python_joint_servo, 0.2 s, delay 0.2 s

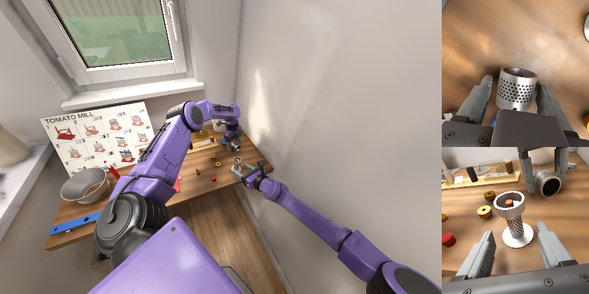R joints 73 -4 74 67 120 4 -43, 496 287 36, 20 90 -38, 98 -22 0, 60. L joints 108 33 20 50 -1 -75 -86, 611 425 23, -1 -18 -98, -100 4 0, 66. Torso joints 684. Head 43 44. Camera 110 58 624, 52 49 -70, 69 -73 0
right.servo_j([1.281, -0.072, 1.299, 1.161, 2.100, 0.073, -0.756])
right.gripper.move(0.060)
left.servo_j([1.877, 0.582, 0.344, 0.871, -0.011, -1.312, -1.497])
left.gripper.move(0.066)
torso.move(0.684)
head.move(0.756, 0.776)

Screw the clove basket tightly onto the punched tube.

right.servo_j([1.285, -0.073, 1.297, 1.161, 2.100, 0.073, -0.752])
left.servo_j([2.006, 0.139, -0.059, 1.167, -0.348, -0.986, -1.087])
head.move(0.755, 0.777)
